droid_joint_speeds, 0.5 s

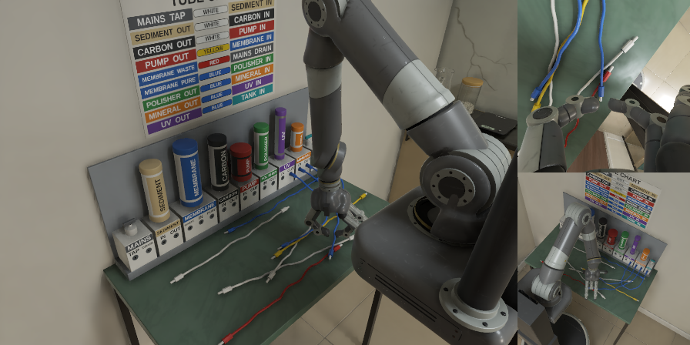R joints -8 46 -17 133 -138 -13 -73, 376 -77 940, -12 -8 -99, -83 -53 15, 13, tips 0 -19 158, 30 124 158, 0 17 160, -30 124 157. Torso joints 971. Base. Camera -139 623 1715, 65 -53 -55, -63 -78 0

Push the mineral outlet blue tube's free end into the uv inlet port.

[0.67, 0.26, 0.51, -0.09, -0.14, 0.52, -0.43, 0.92, 0.000, 0.000, 0.000, 0.000, 0.000, 0.000, 0.000, 0.000, 0.000, 0.000, 0.000, 0.000, 0.000, 0.000, 0.000, 0.000]
